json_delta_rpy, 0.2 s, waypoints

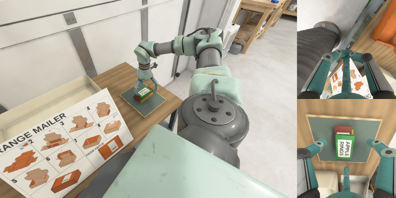R 402 -537 934, 0 0 -100, -77 64 0, 110, tips 0 -63 146, 54 31 146, -55 31 147. L 299 318 1104, 0 0 -100, 64 77 0, 0, tips 0 7 146, 7 -4 147, -6 -4 147. Base. Head -57 49. Camera 67 -66 1493, 36 -55 -75, -84 -55 0

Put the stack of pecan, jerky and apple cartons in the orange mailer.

{"right": {"position": {"x": -1.1, "y": 3.2, "z": 1.5}, "rotation": {"roll": 0.0, "pitch": 0.1, "yaw": 17.1}, "grip": 0.78, "thumb": {"thumb_x": 0.0, "thumb_y": 0.4, "thumb_z": -0.3}, "index": {"index_x": 0.3, "index_y": 0.0, "index_z": -0.1}, "middle": {"middle_x": -0.3, "middle_y": 0.2, "middle_z": 0.0}}, "left": {"position": {"x": -0.3, "y": 0.0, "z": 0.1}, "rotation": {"roll": -0.1, "pitch": 0.0, "yaw": 0.0}, "thumb": {"thumb_x": 0.0, "thumb_y": -3.6, "thumb_z": -1.9}, "index": {"index_x": -5.8, "index_y": 2.9, "index_z": -2.7}, "middle": {"middle_x": 5.2, "middle_y": 1.9, "middle_z": -2.3}}, "base": {"forward": 0.0, "left": 0.2, "turn_left": 0.0}, "head": {"pan": 0.0, "tilt": -0.2}}
